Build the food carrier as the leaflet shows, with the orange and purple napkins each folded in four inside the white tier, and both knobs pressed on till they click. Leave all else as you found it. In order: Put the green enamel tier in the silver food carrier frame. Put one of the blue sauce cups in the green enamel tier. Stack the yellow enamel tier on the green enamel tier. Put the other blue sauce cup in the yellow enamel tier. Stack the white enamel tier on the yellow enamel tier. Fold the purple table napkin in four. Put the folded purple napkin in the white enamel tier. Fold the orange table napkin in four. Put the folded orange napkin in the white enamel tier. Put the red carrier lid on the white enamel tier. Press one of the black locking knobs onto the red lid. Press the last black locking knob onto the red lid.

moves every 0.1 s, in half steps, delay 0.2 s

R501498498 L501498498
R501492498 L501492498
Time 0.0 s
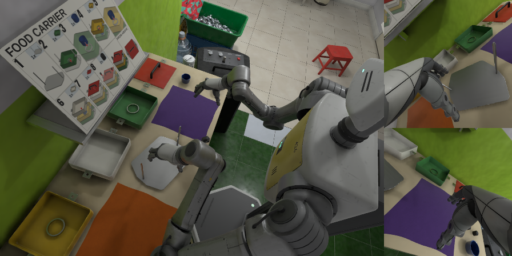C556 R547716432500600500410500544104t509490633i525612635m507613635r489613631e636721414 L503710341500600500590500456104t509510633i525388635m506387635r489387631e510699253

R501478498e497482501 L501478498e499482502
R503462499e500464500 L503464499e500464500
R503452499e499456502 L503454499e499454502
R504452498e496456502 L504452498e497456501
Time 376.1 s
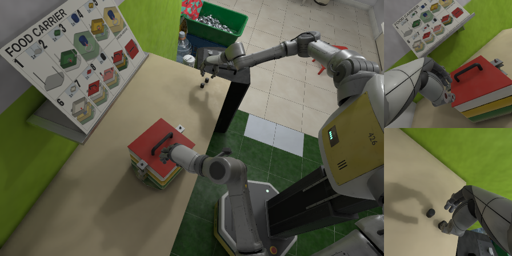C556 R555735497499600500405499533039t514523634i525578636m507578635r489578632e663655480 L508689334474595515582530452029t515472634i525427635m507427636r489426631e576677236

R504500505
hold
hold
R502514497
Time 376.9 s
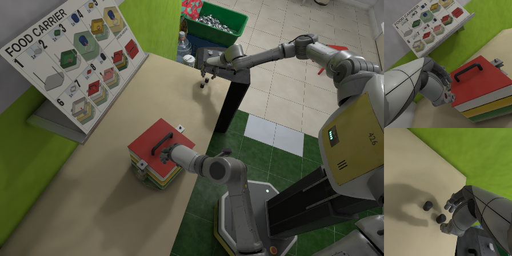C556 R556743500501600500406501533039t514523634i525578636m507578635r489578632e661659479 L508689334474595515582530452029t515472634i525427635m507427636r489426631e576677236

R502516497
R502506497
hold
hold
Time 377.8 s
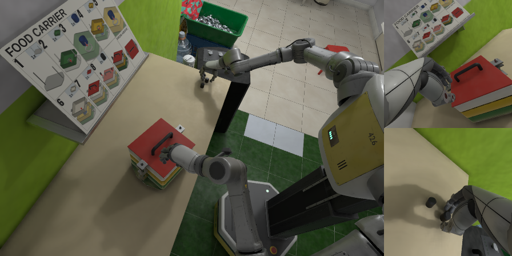C556 R556747500501600500406500533030t515528634i525574636m507574635r489573632e660662477 L508689334474595515582530452029t515472634i525427635m507427636r489426631e576677236

Rt501504500i500494500m500495500r500494500
Rt501504500i500494500m500495500r500494500
Rt501504500i500494500m500495500r500494500
Rt500499500i500499500m500495500r500494500
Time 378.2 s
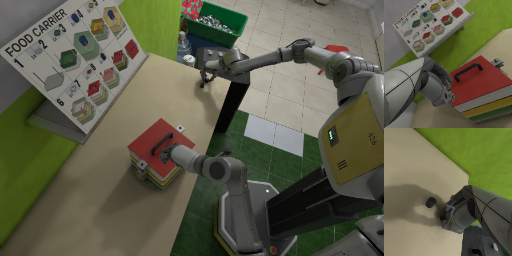C556 R556747500501600500406500533020t515532634i525568636m507568636r489566632e661662477 L508689334474595515582530452029t515472634i525427635m507427636r489426631e576677236

Rt500501499i500498499m500499499r500495500
Rt501508498i499495498m500499499
Rt502514497i499492498m500498499
Rt501513497i499493498
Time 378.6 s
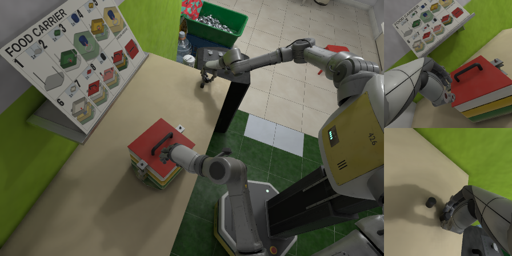C556 R556747500501600500406500533019t515531634i525566636m507566635r489560632e661662477 L508689334474595515582530452029t515472634i525427635m507427636r489426631e576677236

Rt501511497m500497499
R501490498t501511497i499492497m500496498
R501476498t501511497
R502464497t501511497
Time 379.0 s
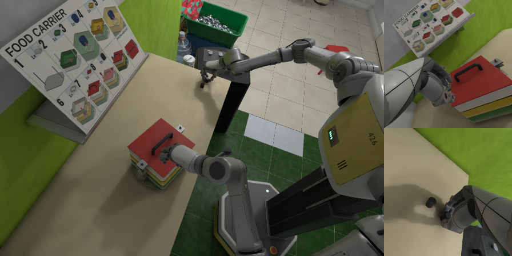C556 R556746500501600500406500533017t516533634i525566636m507566635r489559632e661662477 L508689334474595515582530452029t515472634i525427635m507427636r489426631e576677236

R504458498t501512497
R504462498t501512497
R503472499t501512497
R501484498t501513497i498492498
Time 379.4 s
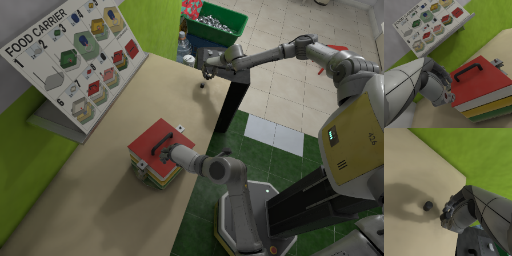C556 R556739500500600501406500533017t516533634i526565635m507566635r489559632e662656480 L508689334474595515582530452029t515472634i525427635m507427636r489426631e576677236

R501492498t501513497
Rt501513496
Rt501513496i499491497
Rt501513496i499490497
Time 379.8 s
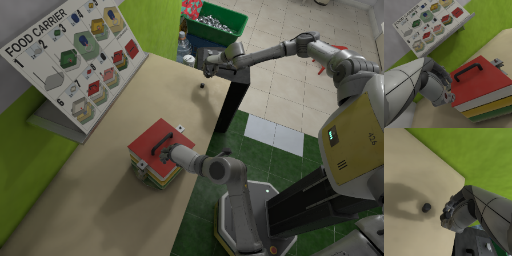C556 R556737500501600500406500533017t516533634i525566636m507566635r489559632e662655480 L508689334474595515582530452029t515472634i525427635m507427636r489426631e576677236

R497490485t501513496m499495498
R487480463t501514496
R477468440t501514496
R468460424t501514496e479504500
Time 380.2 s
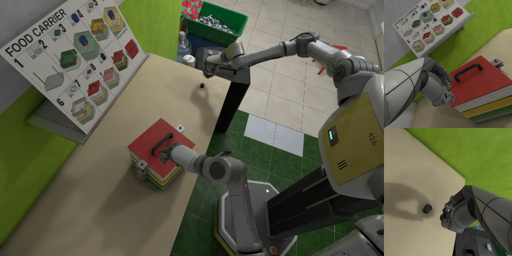C556 R555735496501600500406500533016t516533634i526565636m506566635r489559632e662655480 L508689334474595515582530452029t515472634i525427635m507427636r489426631e576677236

R465456413t501514496e473506498
R464454410t501514496e469514494
R467456409t501514496
R468458410t501514496
